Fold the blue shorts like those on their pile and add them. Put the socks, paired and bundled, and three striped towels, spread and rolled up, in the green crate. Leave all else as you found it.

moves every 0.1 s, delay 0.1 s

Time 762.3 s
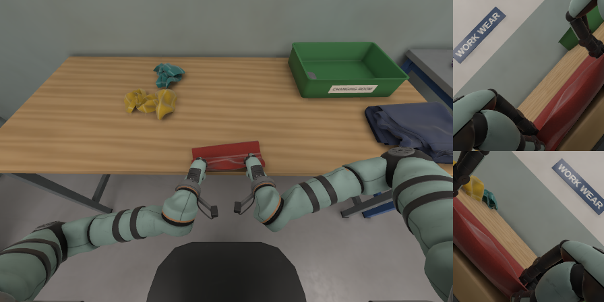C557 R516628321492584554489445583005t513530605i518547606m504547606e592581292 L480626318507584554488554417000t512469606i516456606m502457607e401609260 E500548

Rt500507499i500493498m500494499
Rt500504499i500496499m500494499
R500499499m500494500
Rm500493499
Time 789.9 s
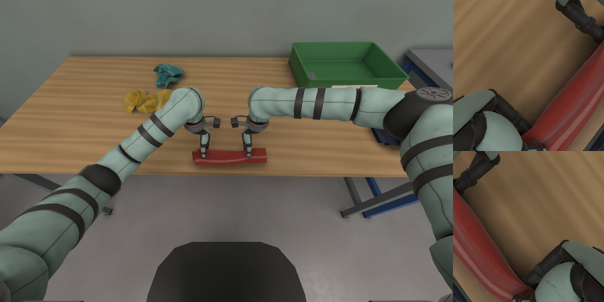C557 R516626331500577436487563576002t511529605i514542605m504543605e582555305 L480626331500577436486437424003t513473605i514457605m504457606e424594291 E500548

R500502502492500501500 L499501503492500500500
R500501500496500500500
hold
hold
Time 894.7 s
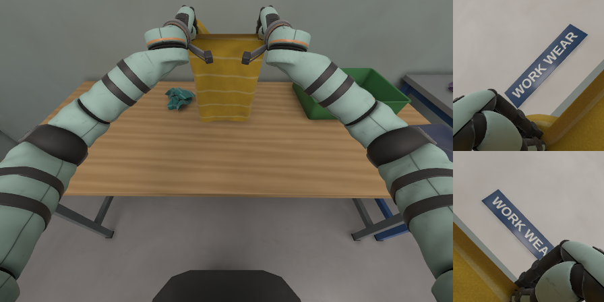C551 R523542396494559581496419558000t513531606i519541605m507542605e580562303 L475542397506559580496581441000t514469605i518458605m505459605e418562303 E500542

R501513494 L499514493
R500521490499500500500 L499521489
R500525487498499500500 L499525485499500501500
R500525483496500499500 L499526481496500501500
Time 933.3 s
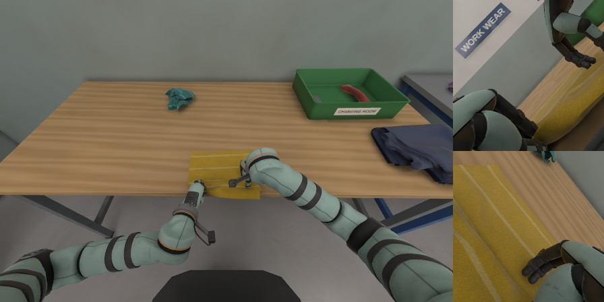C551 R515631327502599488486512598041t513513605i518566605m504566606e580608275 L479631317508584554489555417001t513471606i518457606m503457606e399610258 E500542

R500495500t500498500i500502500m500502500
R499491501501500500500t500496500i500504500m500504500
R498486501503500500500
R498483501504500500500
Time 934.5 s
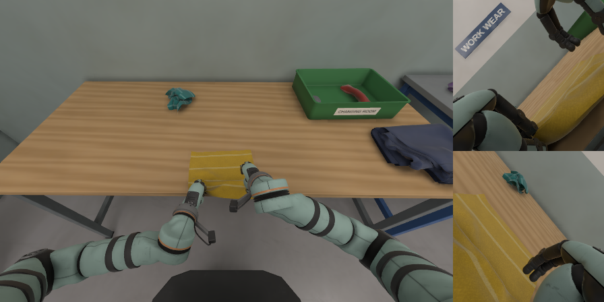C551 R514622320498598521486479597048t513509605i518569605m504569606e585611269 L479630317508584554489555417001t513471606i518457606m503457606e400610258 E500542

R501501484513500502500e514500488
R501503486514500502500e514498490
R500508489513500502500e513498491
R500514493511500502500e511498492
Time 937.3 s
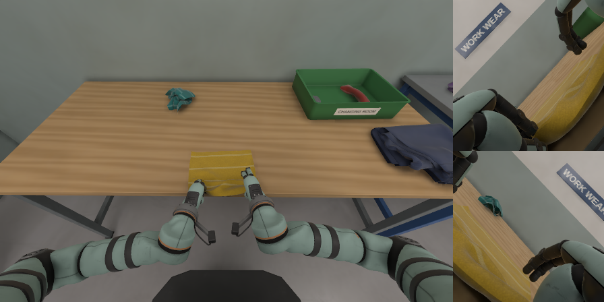C551 R514628321493584554488446583048t513509605i518569605m504569606e594608264 L479631317508584554489555417001t513471606i518457606m503457606e400610258 E500542

hold
R500499500
R500499499t500505500i500495500m500495500
R501499498
R501500497t500505500i500495500m500495500
R500501497t500505500i500495500m500494500
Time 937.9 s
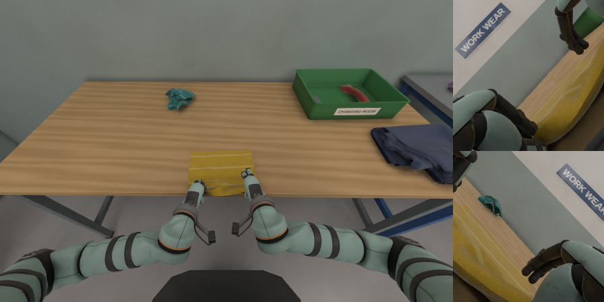C551 R515628321493584554488446583041t513512605i518565605m504565606e594608264 L479631317508584554489555417001t513471606i518457606m503457606e400610258 E500542

R500500497t500504500i500495500m500494500
R500500497500500501500t500504500i500495500m500494500
R501501497t500504500i500495500m500494500
R501501497t500505500i500495500m500494500
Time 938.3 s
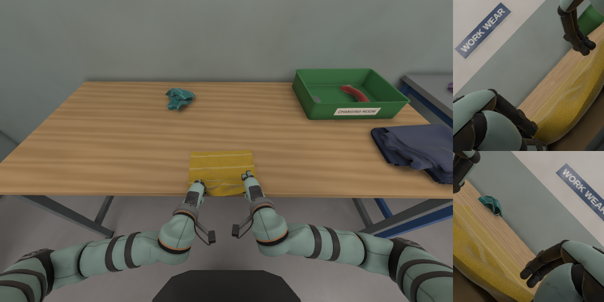C551 R515629320492584554489446583030t513517605i518560605m504559606e595609263 L479631317508584554489555417001t513471606i518457606m503457606e400610258 E500542

R500500497t500505500i500495500m500494500
R500500496t500505500i500495500m500494500
R500500496t500505500i500495500m500494500
R500500497t500505500i500495500m500494500
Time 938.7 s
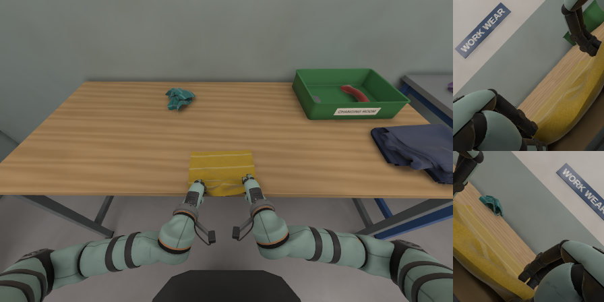C551 R515630319492584554489446583018t513522605i518554605m504552606e595609262 L479631317508584554489555417001t513471606i518457606m503457606e400610258 E500542

R500500497t500506500i500495500m500494500
R501500497t500506500i500495500m500494500
R501501497501500500500t500506500i500495500m500494499
R500501497t499506500i500494500m500493499
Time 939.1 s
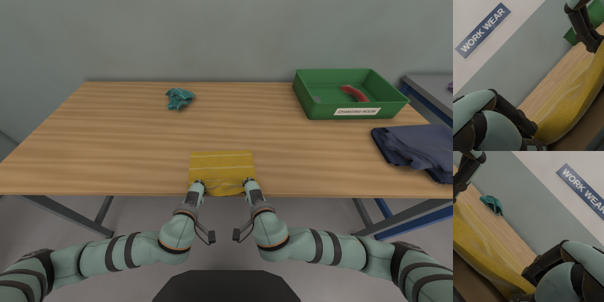C551 R515630318492584554489446583008t513527605i518549606m504546606e595610262 L479631317508584554489555417001t513471606i518457606m503457606e400610258 E500542

R500500497t499506499i500494499m500494499
Rt500507499i500494499
Rt500506499i500494498
Rt500504499m500497499
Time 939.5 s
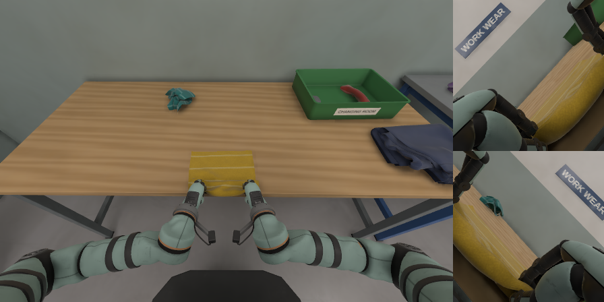C551 R515631317492583554489445583001t513529606i518544606m503542607e595610261 L479631317508584554489555417001t513471606i518457606m503457606e399610258 E500542

Rt500506498i500498499m500497498
Rt500512496i499496498m500495497
Rt501518494i499492497m501493496
Rt501520493i499490496m501492496
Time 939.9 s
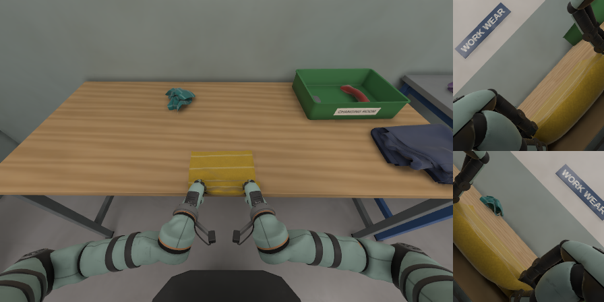C551 R515631317492584554489445583000t513530605i518543605m503542606e595610261 L479631317508584554489555417001t513471606i518457606m503457606e400610258 E500542

Ri499490496
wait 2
R500496496498500500500 L500497496499500500500
R501494492496499499500 L499495493497500501500
R501493488495499499500e500500500 L499493489495500501500e501501500
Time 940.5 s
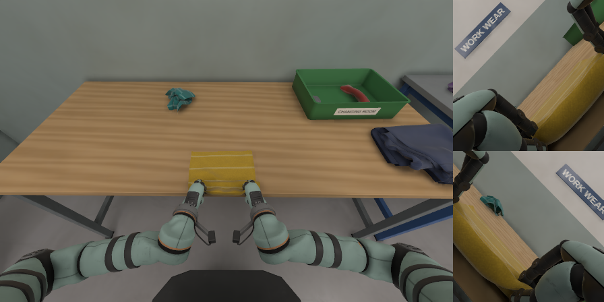C551 R515630317492584553489446583000t514530605i519542605m504542606e595610261 L479630316508584554489554417001t513471606i518457606m503457606e399610258 E500542

R500493486493500499500e498503498 L500493486493500501500e502502498
R500493484491500498500e495506495 L500494485491500502500e505505496
R500493484489500498500e493507494 L500494486489500502500e507506495
R500494489487501498500e489508496 L501494490487499502500e511508498
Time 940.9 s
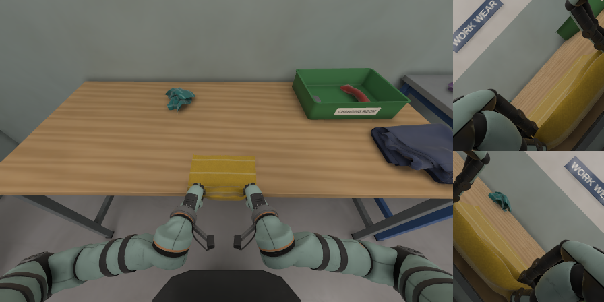C551 R515628311494590544487456589000t514531605i519542605m504541606e595611259 L479628311506589545488545412001t513471606i518458606m503457606e400611256 E500542

R500493495485501498500e485508499 L500493494485499502500
R499494499484500498500e482509502 L501493498484500502500
R499494502484500498500e479508504 L501494502484500502500
R500494507484500497500 L500495507484500502500
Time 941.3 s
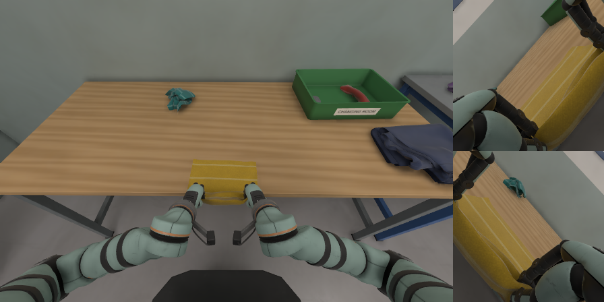C551 R515626308496597523486477596000t514531605i519542605m504541606e589615259 L479626308503597524487524404001t513471606i518458606m503457606e406615257 E500542

R500495511484500497500 L500495511484500502500
R500496513484500498500 L500496513484500502500
R500497514484500499500 L500496513484500502500
R499498513484500499500e478498515 L501497512483500501500
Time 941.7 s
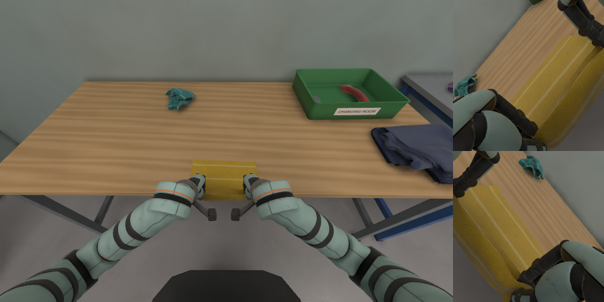C551 R515625311500600498486502599000t514531605i519542605m504540606e578617262 L479625312501600499487499401001t513471606i518458606m503457606e417617261 E500542

R499498512484500499500e481495517 L501498512484500500500e519496518
R500498511484501500500e490490521 L500499511484500500500e508489523
R500498510484501500500e501483526 L500499509484500501500e498483528
R500499507484500500500e508479528 L500499507484499500500e491478529
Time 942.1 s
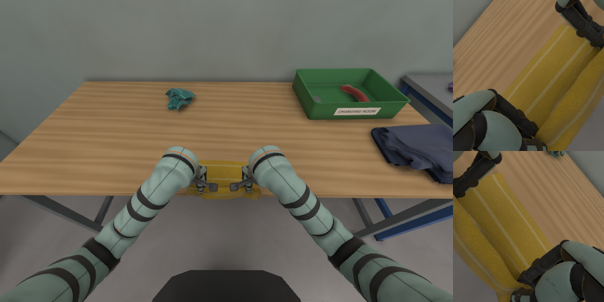C551 R515625316500596473486527595000t514531605i519542605m504540606e570615269 L479625316500597474487474404001t513471606i518458606m503457606e424615268 E500542

R500501505484500500500e511477527 L500500505484499500500e488477527
R500502504484500500500e510477524 L500502503484500500500e489477524
R500503503484500500500e508478521 L499503502484500499500e491478521
R500503504484501501500e505479519 L499503503484499499500e494479519
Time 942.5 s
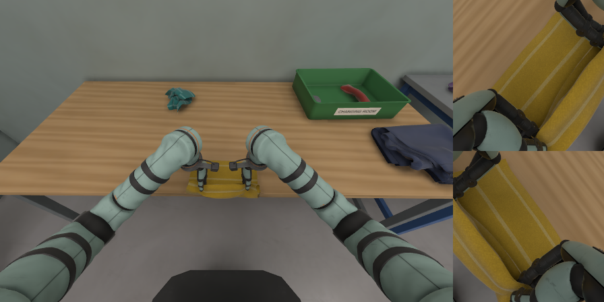C551 R515625318501587450486549586000t514531605i519542605m504540606e574605281 L479625318499587451487451414001t513471606i518458605m503457606e420605280 E500542

R500504505484501501500e502482517 L500504504484499499500e498481517
R500505506484500501500 L500505506484500499500
R501505506485500501500 L499505506485500499500
R501504505489500500500 L500504505488500499500
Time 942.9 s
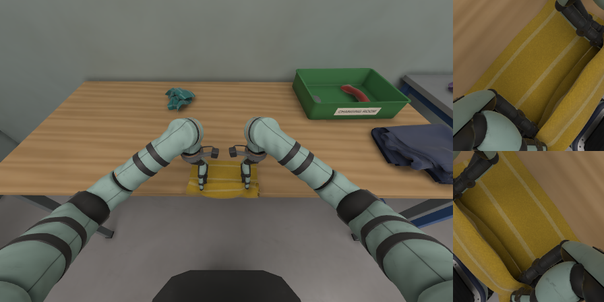C551 R515627320500571430487569571000t514531605i519542605m504540606e575597288 L479628320501572431487431429001t513471606i518458605m503457606e419597287 E500542

R500503503492500500500 L500503503492500500500
hold
R500499499 L500499499
hold
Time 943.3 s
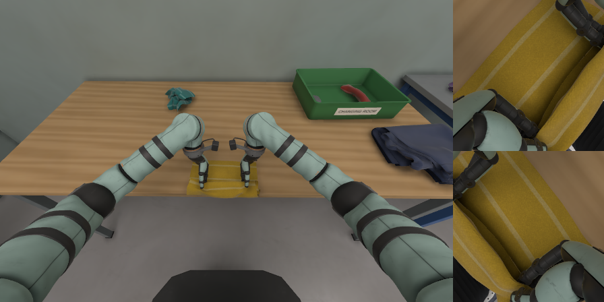C551 R515629322500561421486578561000t514531605i519542605m504540606e572594291 L479629321501562422487422438001t513471606i518458605m503457606e422594290 E500542

hold
R500498499508500500500t500515494i498493497m500497497 L500497497507501500500t501481493i498509496m500504497
R499497498516500500500t499502498i499505500m500508500 L500495496515501500500t500495497i499496500m500493499
R499496498518500500500t499487499i500519501m500520500e503515487 L500496496518500500500t500510499i500482501m500481500e496515486
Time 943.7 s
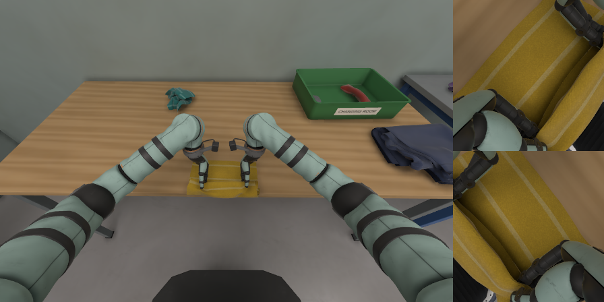C551 R515629322500565424486575565000t514531605i518542605m504540606e573595290 L479629321500566425487425435001t513471606i518458606m503457606e421595289 E500542

R499497499517499499500t499481500i500519500m500523501e500515487 L500498498517500501500t500517499i500478500m500479500e500516485
R500498500516499499500t500480500i500520499m500517499 L500499500516500501500t500519499i500478498
R500498501515500500500t500489500i500510499m500510499 L501500501515501500500t500511499i500489498m500492499
R499498501514500500500 L501499501514501500500i500497499
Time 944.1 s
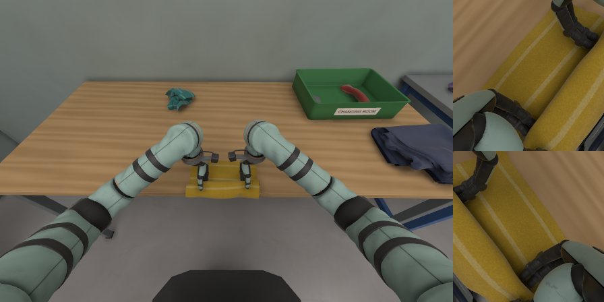C551 R515629323501583444486555582032t513517605i518561605m503562606e574601285 L479629321500583444487445418034t513483605i518437606m503437606e419602283 E500542

R499498500513500499500 L501498501513500501500
R500498500513500499500 L501498500512500501500t500500501
R500499501512499500500e500510489 L501499500512501500500
R500499501511499500500 L500499501511501500500
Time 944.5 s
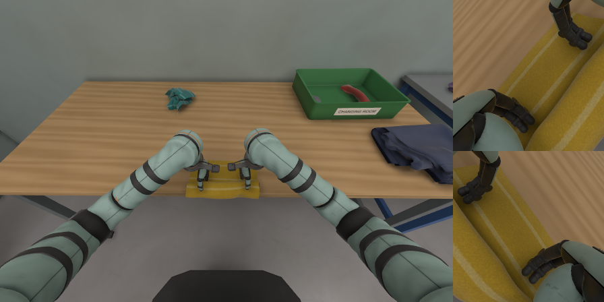C551 R515629324501592460487540591041t513512605i518566605m503566605e575605280 L479629323499592460487460409041t513488604i518434605m503434605e419606279 E500542

R499499500510500500500 L500499501510500500500
R499500501509500500500 L501499501509500501500
R500500501508500500500 L501500501508500501500
R500501501508500500500 L500502501507500500500e499505492
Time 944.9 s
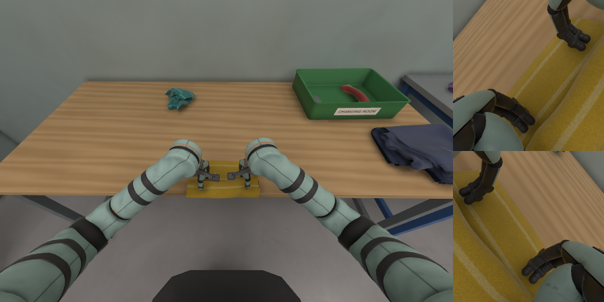C551 R514630326501597477486523596041t513512605i518566605m503566605e576608276 L479629324498597477486477404041t513487605i518434605m503434605e417608275 E500542

R499502500507500500500 L500503500506501500500
L500501499504501500500
R500500499
hold
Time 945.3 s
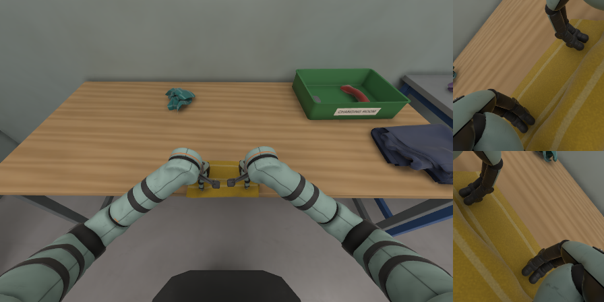C551 R514631326502599486486514598041t513512605i518566605m503566605e578609275 L479631325498599486486485402041t513487605i518434605m503434605e417610273 E500542

hold
hold
Rt500501500
L500496500501499500500t500504499i500496500m500496500
L500493501502499500500
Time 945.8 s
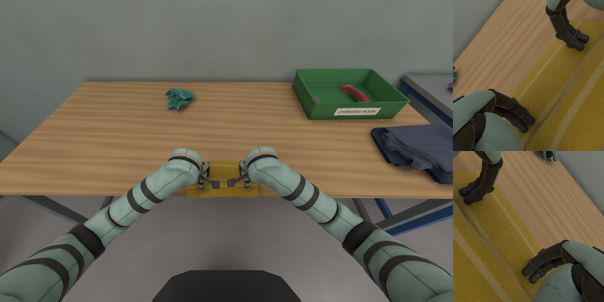C551 R514631326502599486486514598041t513513604i518566605m503566605e578609274 L479631325498599486486486402041t513487605i518434605m503434605e416610272 E500542

L500488501503500500500
L499483500505500499500t500501500
L498484498508499499500
L498488495511499499500
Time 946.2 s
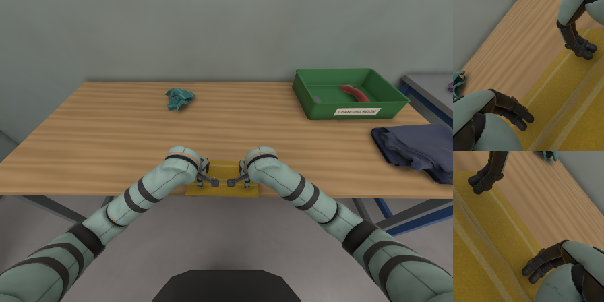C551 R514631326502599486486514598040t513513605i518566605m503566605e578609274 L479626326499600492486492401048t513491604i518430605m503431605e416609273 E500542

L499491491514500498500
L500494485515500498500
L500497481515500498500
L500498480515500498500
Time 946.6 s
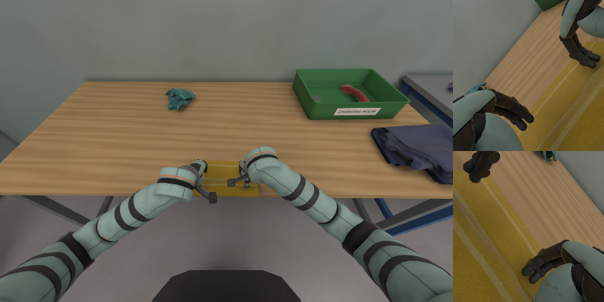C551 R514631326502599486486514598040t513513605i518566605m503566605e578609274 L479623322502599513487513402048t513491604i518430605m503430605e412611268 E500542

L500499481516500498500
L500500483516500498500e483499486
L500504487515500498500
L499511491513500498500
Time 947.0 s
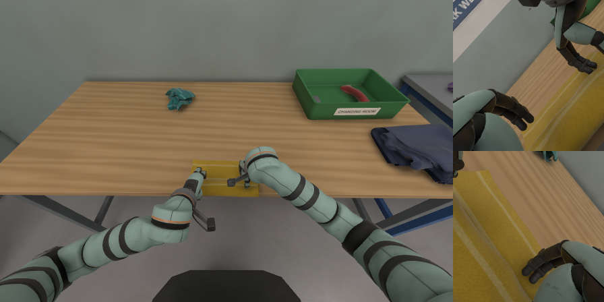C551 R514631326502599486486514598040t513513605i518566605m503566605e578609275 L479622315505593537488537408048t513491604i518430605m503430605e405612260 E500542

L500516493511500499500
L500517495509500499500
L500515497507500499500
L500511498505501499500
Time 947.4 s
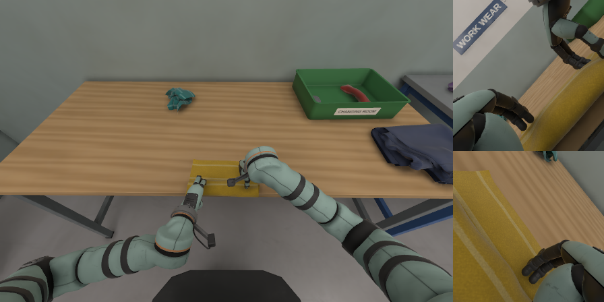C551 R514631326502599486486514598040t513513605i518566605m503566605e578609275 L479629313506586551489551415048t513491604i518430605m503430605e401612255 E500542

L500506498503501500500
L500502499501500500500
L500499499
hold
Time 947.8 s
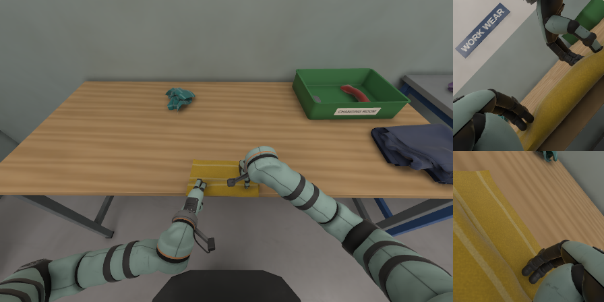C551 R514631326502599486486514598040t513513605i518566605m503566605e578609275 L479632313507584554489554417048t513491604i518430605m503430605e400612253 E500542

hold
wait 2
L500499503
L500499506e500497508
L500498507e499496509
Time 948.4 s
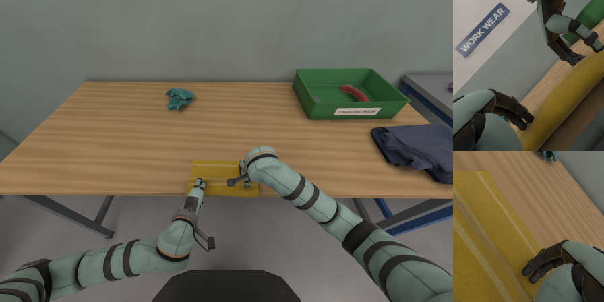C551 R514631326502599486486514598040t513513605i518566605m503566605e578609275 L478632314507584554489554417048t513491604i518430605m503430605e400612254 E500542

L500498507
L500498506
L500498506
L500497505
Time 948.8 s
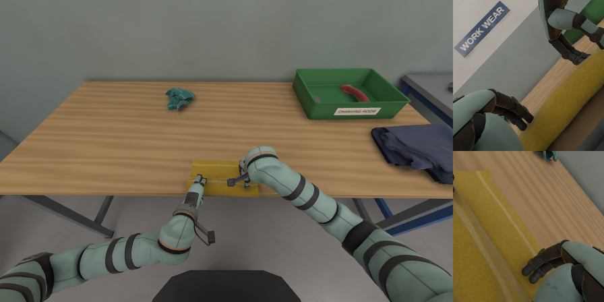C551 R514631326502599486486514598040t513513605i518566605m503566605e578609275 L478632317507584554489554417048t513491604i518430605m503430605e400611256 E500542

L500496504
L500494503
L500492502
L500492502
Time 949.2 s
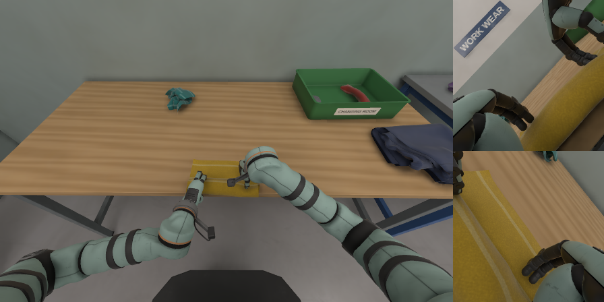C551 R514631326502599486486514598040t513513605i518566605m503566605e578609275 L478630319507584554489554417048t513491604i518430605m503430605e400610258 E500542

L500493502
L500494504
L500495505
hold
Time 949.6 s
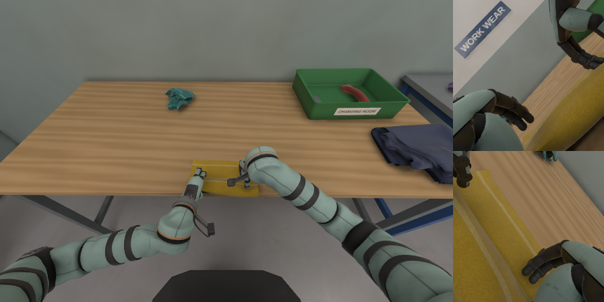C551 R514631326502599486486514598040t513513605i518566605m503566605e578609275 L478628321507584554489554417048t513491604i518430605m503430605e400610259 E500542

L501498500
hold
L500498499
Lt500497500i500503500m500503500
L500499498t500494500i500505500m500505500
L500500497
